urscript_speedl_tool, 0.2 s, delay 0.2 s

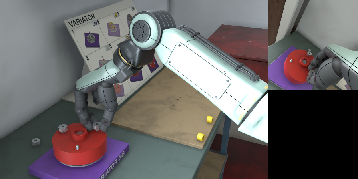R -85 385 623, 0 100 0, -90 0 44, 13, tips 21 40 148, 31 72 150, 7 73 150, -13 51 67. Camera 1278, 0 43 90, 100 0 0

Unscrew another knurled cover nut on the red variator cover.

speedl(in_tool([0.007, 0.002, 0.000, 0.01, 0.02, 1.23]), a=5)
rq_move(210)
set_thumb([-0.003, -0.010, 0.000])
set_index([-0.004, 0.017, 0.001])
set_middle([0.000, 0.018, 0.000])
set_ring([0.000, 0.000, 0.000])
